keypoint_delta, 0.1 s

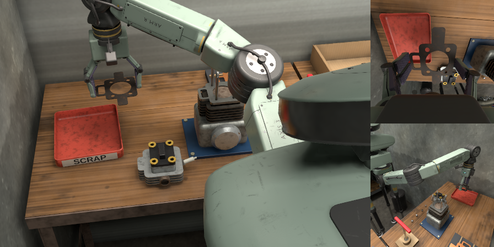R -180 678 907, 1 100 0, 98 -1 19, 98. Base. Camera 846, -1 66 75, 100 2 0

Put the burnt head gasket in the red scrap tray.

R458534500504499500492501502 B500500500
